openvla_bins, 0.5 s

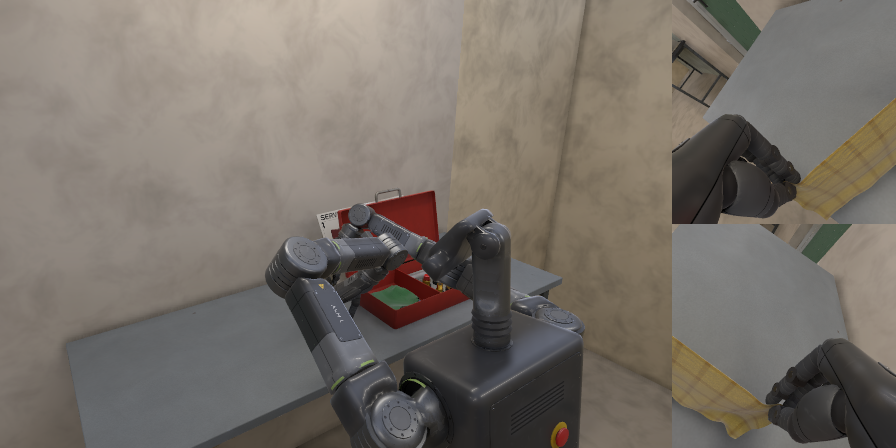R -15 176 1374, 2 94 34, -97 10 -24, 0, tips 15 40 125, 24 50 126, 4 48 126, -13 47 122, -27 49 109. L 25 246 1175, 1 94 34, 100 -2 2, 0, tips 11 -40 125, 22 -49 125, 4 -52 125, -12 -47 122, -27 -49 110. Base. Camera 782, -1 -94 -34

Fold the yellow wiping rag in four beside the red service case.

155 134 111 130 175 145 0 128 128 128 128 128 128 128 128 128 128 128 128 128 128 128 107 135 111 128 176 145 0 128 128 128 128 128 128 128 128 128 128 128 128 128 128 128 128 128 128
